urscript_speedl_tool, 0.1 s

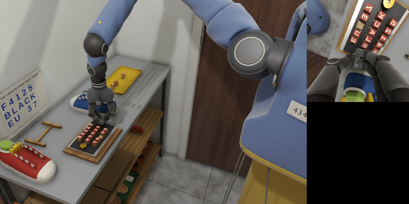R -206 784 903, -1 100 0, -100 -1 -1, 0, tips 0 -5 175, 15 3 176, -15 3 176. Base. Camera 1670, 1 60 80, 100 -2 0

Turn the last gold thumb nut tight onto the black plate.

speedl(in_tool([0.000, 0.000, 0.000, 0.00, 0.00, 0.00]), a=5)
rq_move(255)
set_thumb([0.000, 0.000, 0.000])
set_index([0.000, -0.001, 0.010])
set_middle([0.000, 0.000, 0.000])
set_base([0.000, 0.000, 0.00])
